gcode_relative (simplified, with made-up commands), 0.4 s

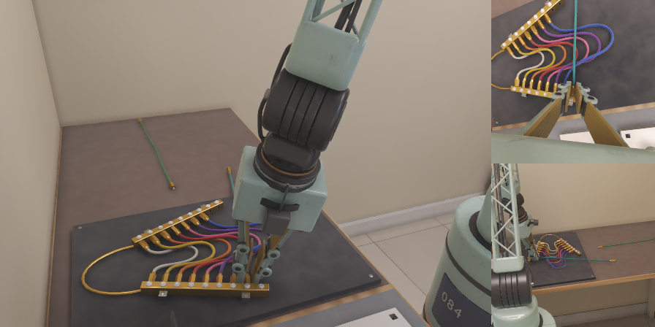R 557 -104 41, 11 -23 -97, -92 34 -18, 11. Base. Camera 751 385 547, -30 -82 -48, -94 34 2

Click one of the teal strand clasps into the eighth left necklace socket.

G91 G1 X-2.1 Y-5.9 Z0.0 A0.0 B0.0 C0.0 S0.0
M100 (base) 0.0 0.5 0.1
